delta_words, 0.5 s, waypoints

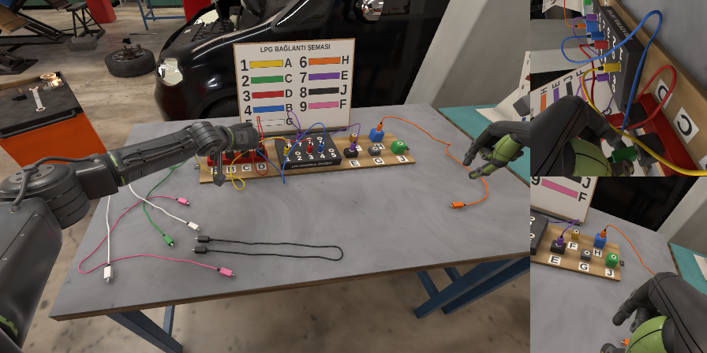R 424 339 362, -17 98 5, 24 0 97, 12, tips 15 28 124, 15 66 125, 6 44 74, -10 40 66, -21 39 60. L -68 472 611, -17 64 75, -98 -1 -21, 0, tips 15 -37 124, 16 -59 126, 7 -44 64, -10 -41 57, -22 -40 52. Base. Head 4 45. Camera 1376, 0 71 70, 100 0 0

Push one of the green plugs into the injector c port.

R away 1 tipaway 0 close 1t500500500i499501500m500500500r500501500l500500500 L left 5 down 7 away 1 tipaway 0t503471486i506531485m500499499r500499499l500498498 B500500500 E499500
